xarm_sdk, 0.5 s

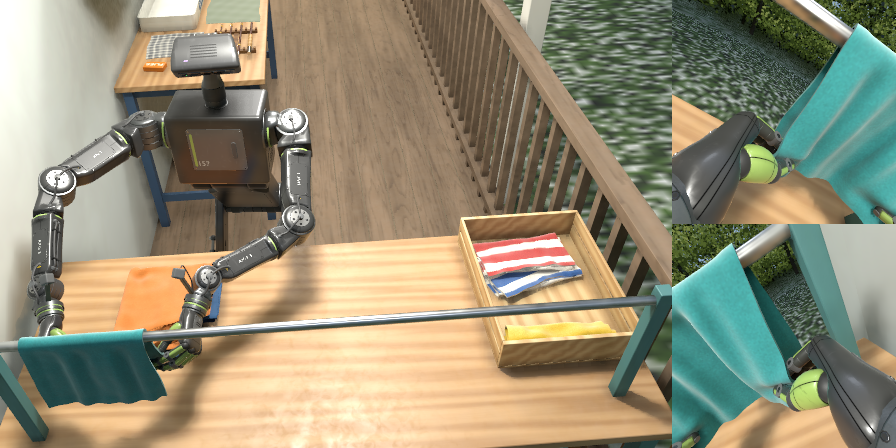R 761 -227 983, 41 83 -39, 90 -44 2, 0, tips 14 39 124, 22 49 125, 5 48 126, -13 47 122, -28 49 110. L 745 -47 977, 54 -74 -39, -81 -59 0, 0, tips 15 -40 125, 22 -52 126, 5 -50 127, -13 -47 122, -28 -49 109. Base. Camera 1561 425 2119, -75 -5 -66, -3 100 -3
right.set_servo_cartesian([761.5, -227.0, 983.1, 177.2, -67.1, 66.6])
right.set_gripper_position(0)
right.move_thumb(14.1, 38.9, 124.3)
right.move_index(22.1, 49.0, 125.3)
right.move_middle(4.8, 48.4, 125.5)
right.move_ring(-12.5, 46.7, 121.8)
right.move_little(-27.9, 48.7, 109.5)
left.set_servo_cartesian([745.0, -47.4, 977.0, -179.9, -66.8, -53.9])
left.set_gripper_position(0)
left.move_thumb(15.0, -40.2, 125.1)
left.move_index(22.1, -51.8, 125.9)
left.move_middle(4.8, -49.8, 126.9)
left.move_ring(-12.6, -46.9, 121.5)
left.move_little(-27.8, -49.1, 109.2)
base.move(0.0, 0.0, 0.0)

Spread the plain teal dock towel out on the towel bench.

right.set_servo_cartesian([762.1, -227.3, 982.8, 177.1, -67.1, 66.7])
right.move_thumb(20.0, 77.8, 103.3)
right.move_index(17.9, 26.8, 113.8)
right.move_middle(5.6, 37.3, 119.0)
right.move_ring(-12.5, 46.6, 121.8)
right.move_little(-27.8, 48.7, 109.5)
left.move_thumb(20.8, -81.3, 101.8)
left.move_index(18.5, -29.8, 115.1)
left.move_middle(5.0, -35.5, 119.0)
left.move_ring(-12.6, -47.3, 121.5)
left.move_little(-27.8, -49.6, 109.1)
base.move(0.0, 0.1, 0.0)
